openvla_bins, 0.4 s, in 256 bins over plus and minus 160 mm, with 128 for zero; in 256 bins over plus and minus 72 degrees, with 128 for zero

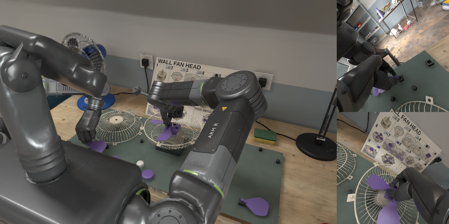R -2 42 986, -3 81 59, 45 -52 73, 0, tips 15 38 124, 16 57 125, 7 45 63, -10 43 56, -22 42 51. L -326 118 981, -1 86 52, 38 -47 80, 0, tips 15 -36 124, 16 -56 125, 6 -44 67, -10 -41 59, -21 -41 54. Base. Camera 714, -1 -83 -55

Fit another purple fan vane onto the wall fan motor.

129 129 128 128 128 128 0 127 116 132 126 140 133 128 128 128 128 128 128 128 128 128 140 70 95 130 114 120 1 129 127 128 129 129 128 128 127 126 128 128 127 128 128 128 128 128 128
